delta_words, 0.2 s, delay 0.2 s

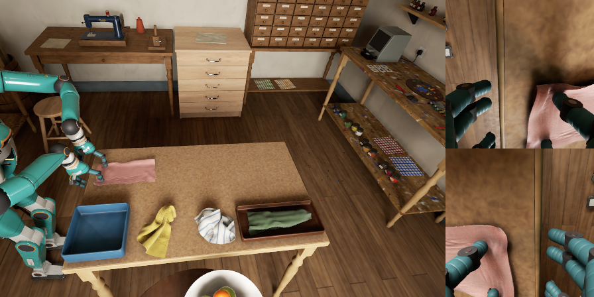R -545 995 778, 21 96 17, -96 23 -12, 71, tips 0 -47 145, 12 41 147, -12 40 146. L -557 995 871, 25 96 -12, 96 -24 14, 73, tips 0 48 145, 12 -42 147, -12 -42 147. Base. Camera 1000, 5 69 72, 100 -7 0

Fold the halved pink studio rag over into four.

R left 4 down 1 tipright 1 close 20t500506500i500496500m500498500 L left 4 down 1 near 1 tipright 1 close 10t500494501i500504500m500504500 B500500500
